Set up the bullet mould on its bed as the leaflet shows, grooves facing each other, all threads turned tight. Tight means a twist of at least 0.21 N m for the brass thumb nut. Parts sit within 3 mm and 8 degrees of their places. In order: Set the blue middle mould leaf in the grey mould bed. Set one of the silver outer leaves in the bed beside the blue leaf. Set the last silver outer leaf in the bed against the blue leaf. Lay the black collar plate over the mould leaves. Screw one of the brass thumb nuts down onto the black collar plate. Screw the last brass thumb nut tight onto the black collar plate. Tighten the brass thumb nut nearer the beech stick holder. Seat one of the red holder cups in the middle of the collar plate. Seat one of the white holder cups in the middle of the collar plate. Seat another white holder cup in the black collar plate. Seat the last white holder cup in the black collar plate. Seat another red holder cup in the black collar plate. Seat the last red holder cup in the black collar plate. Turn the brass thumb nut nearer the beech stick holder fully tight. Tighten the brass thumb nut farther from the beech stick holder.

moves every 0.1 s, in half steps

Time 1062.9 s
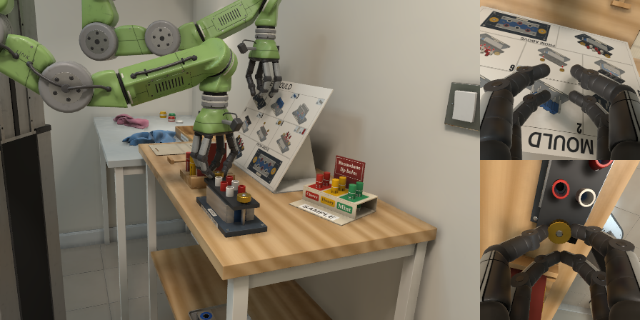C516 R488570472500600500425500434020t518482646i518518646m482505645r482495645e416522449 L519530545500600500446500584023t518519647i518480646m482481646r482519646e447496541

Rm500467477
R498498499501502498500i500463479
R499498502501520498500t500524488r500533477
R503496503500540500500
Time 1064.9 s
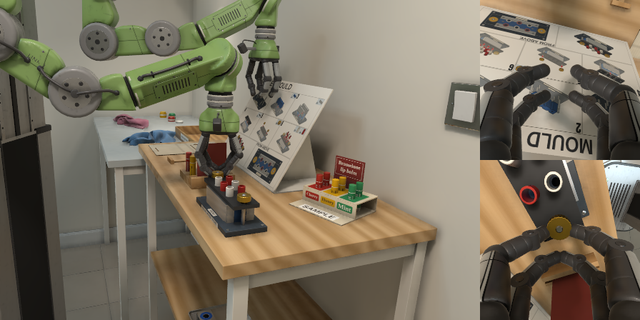C516 R491570475500600501400500500018t518483645i518517646m482505645r482495645e419525450 L519531545500600500446500584023t518519647i518480646m482481646r482519646e447496542

R499498498500500500500i498464479
Ri498464479
Ri498464480
Ri498464480
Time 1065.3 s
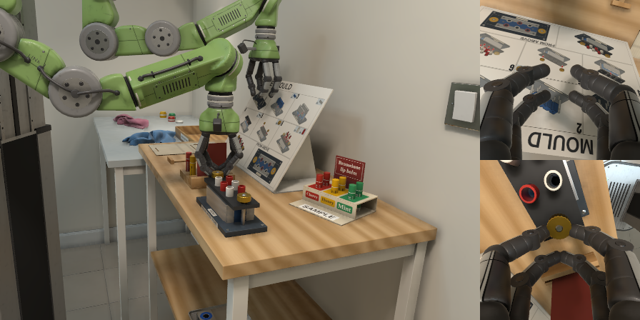C516 R491570475500600501400500500018t518483645i518516645m482505645r482495645e419525450 L519531545500600500446500584023t518519647i518480646m482481646r482519646e447496541

R497498497500500500500i498464480
Ri498464480
Rm500468477
Ri500465480r500532477
R497498497m500469477r500531477
Rm500470477r500530477
Rm500471477
Rr500529477
Rm500472478r500528478
Rt500514495i500479491m500486490r500514490
Rt500501499i500498499m500504500r500496500
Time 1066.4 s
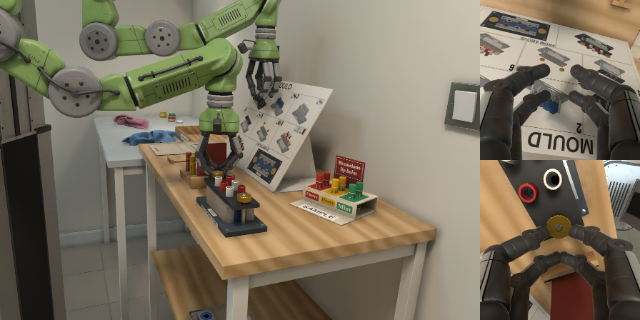C516 R490570475499600501400499500017t519482645i518516645m482505642r482495643e419525450 L519531545500600500446500584023t518519647i518480646m482481646r482519646e447496541

Rt500499500i500501500m500507501r500493501
Rt500499500i500501500m500508502r500492502
R498500499t500499500i500501500
Rt500498500i500502500m500503501r500497501
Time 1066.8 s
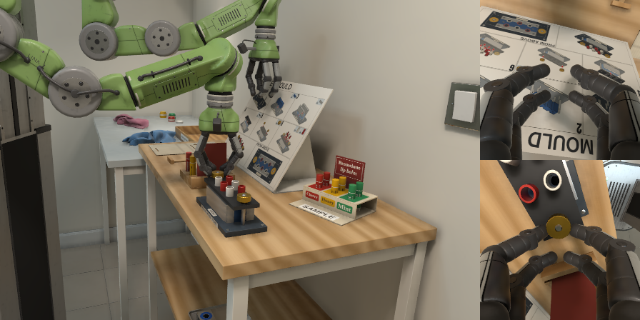C516 R490570475499600501400499500022t519480646i518518646m482511644r482489644e419524450 L519530545500600500446500584023t518519647i518480646m482481646r482519646e447496541

Rt500493500i500507500m500510501r500490501
Rt500492501i500507500m500513502r500487502
Rt500495501i500505501r500488502
Rt500499501
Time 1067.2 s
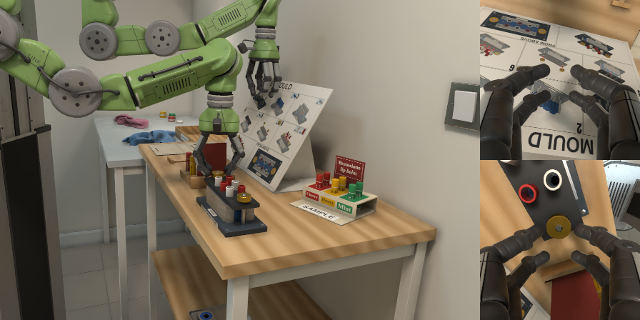C516 R490570475499600501400499500036t519472646i518525646m482523646r482477646e419524450 L519530545500600500446500584023t518519647i518480646m482481646r482519646e447496541

Rt500502500m500503501
Rt500503500
R499492496t500502500
R500476492499502498500
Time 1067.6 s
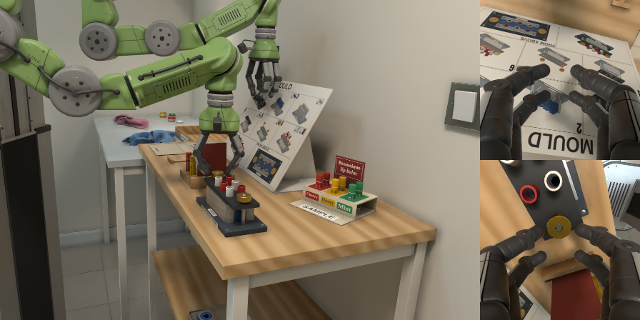C516 R491569475500600501400500500034t519475646i518525647m482526646r482474646e419524450 L519531545500600500446500584023t518519647i518480646m482481646r482519646e447496541

R502468484498510499500m500499500
R507468475498524499500r500501500
R512474464500544500500
R517482451500568500500
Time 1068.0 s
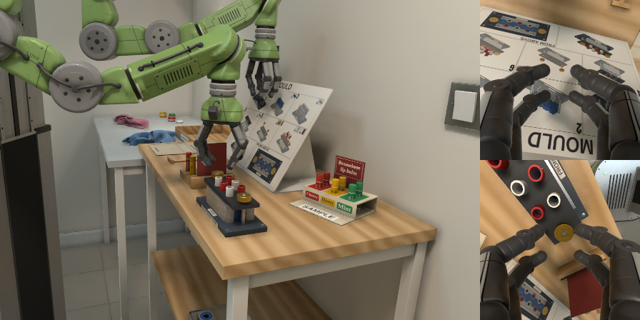C516 R493563468500600501403500525034t519475647i518525647m482526646r482475646e421522449 L519530545500600500446500584023t518519647i518480646m482481646r482519646e447496542

R523490438500584500500t500498500i500501500m500501500r500499500
R526496433500590500500
R527498431498592499500
R527500431498592499500
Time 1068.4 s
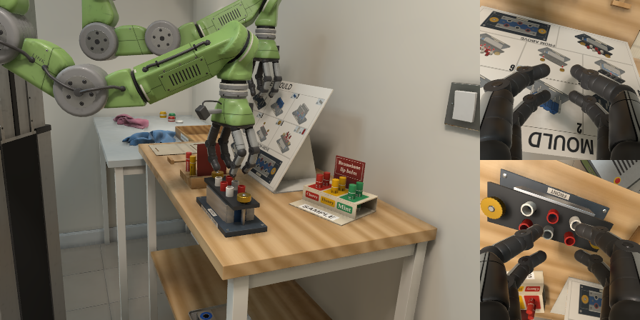C516 R499562454500600500441500580037t519473647i518526647m482526647r482474646e425523446 L519530545500600500446500584023t518519647i518480646m482481646r482519646e447496542

R526502433500592500500e526500480
R526504433500594500500e524496480
R525506432500592500500
R524506434498588499500
